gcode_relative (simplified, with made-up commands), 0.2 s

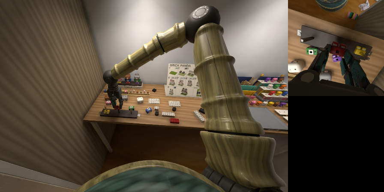R 663 23 855, 0 0 -100, 35 94 0, 39. Base. Head -16 41. Camera 131 -24 1377, 72 -21 -66, -28 -96 0

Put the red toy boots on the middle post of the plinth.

G91 G1 X-0.1 Y-0.1 Z-17.3 A0.0 B0.0 C0.0 S27.2
